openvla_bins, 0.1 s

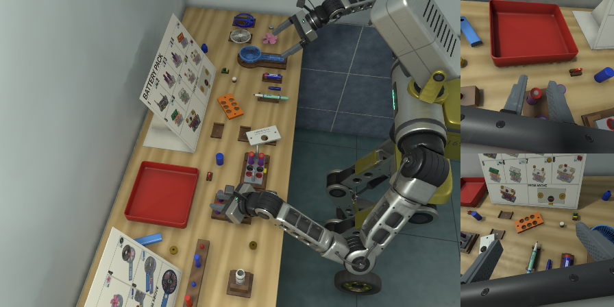R 177 -388 1466, -79 47 38, -21 -81 55, 110. L -38 146 1268, -67 3 74, 50 -72 48, 30. Base. Camera 1224, -1 -56 -83

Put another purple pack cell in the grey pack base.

128 128 128 128 128 128 255 128 130 133 128 128 128 70 128 128 128
